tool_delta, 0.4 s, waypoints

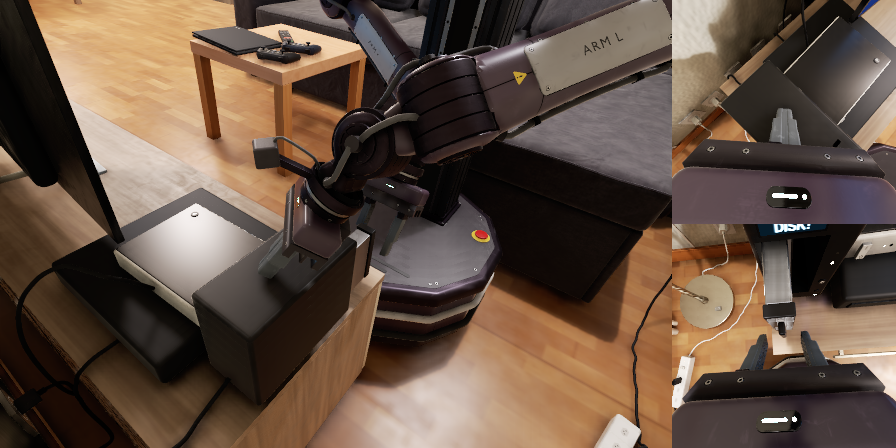R 93 446 495, -30 86 -40, -80 0 59, 48. L -63 348 331, -54 84 -3, -6 0 100, 0. Camera 531, 4 64 77, 100 -6 0

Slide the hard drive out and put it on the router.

R513500505 L497500505500499500501
